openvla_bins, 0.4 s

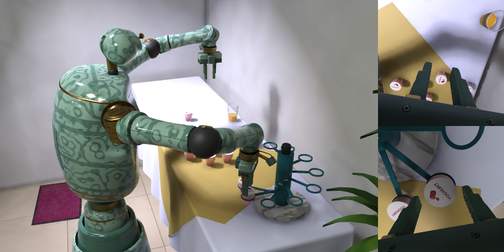R 212 220 1435, 2 91 42, -36 40 -84, 66. L 104 -248 1981, 2 91 42, 98 -10 16, 30. Base. Camera 928, -2 -90 -43

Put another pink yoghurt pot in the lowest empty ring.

115 100 156 128 128 128 154 128 128 128 128 128 128 70 128 128 128
